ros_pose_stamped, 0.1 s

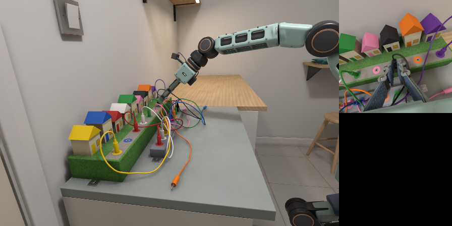R 776 -156 97, 71 0 -70, 0 -100 0, 10. Base. Camera 559 659 303, 21 -93 -31, -98 -21 -5
pose: {position: {x: 0.7762, y: -0.1562, z: 0.0965}, orientation: {x: -0.923, y: 0.000, z: -0.385, w: 0.000}}
gripper: {position: 0.0104}
base: {forward: 0.0000, left: 0.0000, turn_left: 0.000}

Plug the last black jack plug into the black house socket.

pose: {position: {x: 0.7763, y: -0.1563, z: 0.0788}, orientation: {x: -0.924, y: 0.000, z: -0.383, w: 0.000}}
gripper: {position: 0.0000}
base: {forward: 0.0000, left: -0.0001, turn_left: 0.000}
